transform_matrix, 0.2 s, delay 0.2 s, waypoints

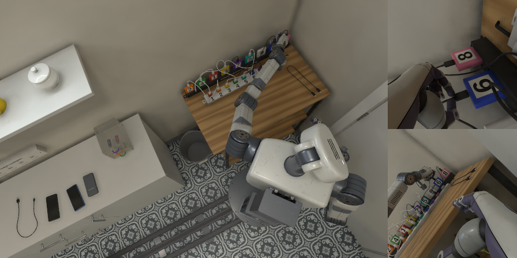R 416 -87 842, -3 100 2, 100 3 2, 96, tips 15 -12 123, 21 106 124, 4 106 125, -13 107 122, -28 104 102. L 841 296 948, 55 71 -45, -79 61 -1, 0, tips 15 -36 105, 19 -54 108, 7 -44 69, -10 -41 62, -21 -40 55. Base. Camera -201 157 2256, 23 25 -94, 42 -90 -13
right matrix: -0.015 0.999 -0.035 0.416 -0.023 0.035 0.999 -0.087 1.000 0.016 0.022 0.842; gripper: 0.096; thumb: 0.015 -0.012 0.123; index: 0.021 0.106 0.124; middle: 0.004 0.106 0.125; ring: -0.013 0.107 0.122; little: -0.028 0.104 0.102
left matrix: -0.266 -0.790 0.552 0.841 -0.357 0.612 0.705 0.296 -0.895 -0.010 -0.445 0.948; gripper: 0.000; thumb: 0.015 -0.036 0.105; index: 0.019 -0.054 0.108; middle: 0.007 -0.044 0.069; ring: -0.010 -0.041 0.062; little: -0.021 -0.040 0.055
base: 0.000 0.000 0.000

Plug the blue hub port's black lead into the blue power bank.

right matrix: -0.023 0.999 -0.042 0.416 -0.017 0.041 0.999 -0.085 1.000 0.023 0.016 0.842
left matrix: -0.277 -0.794 0.542 0.838 -0.358 0.608 0.708 0.301 -0.892 0.002 -0.452 0.932; thumb: 0.020 -0.055 0.095; index: 0.023 -0.036 0.095; middle: 0.007 -0.044 0.064; ring: -0.010 -0.042 0.057; little: -0.021 -0.041 0.052
